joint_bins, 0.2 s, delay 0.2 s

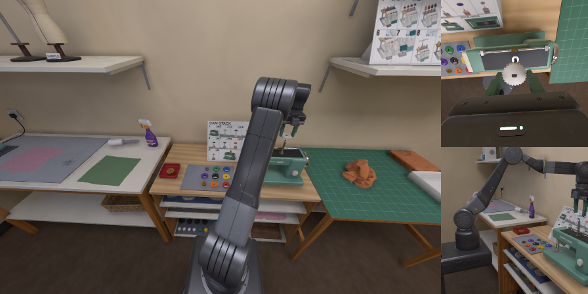R joints 23 46 48 0 86 -25, 613 -311 339, 0 0 -100, 2 -100 0, 53. Torso joints 482. Base. Camera -81 4 777, 79 5 -62, 7 -100 0

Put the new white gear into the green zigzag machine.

128 128 128 128 128 128 99 128 128 128 128
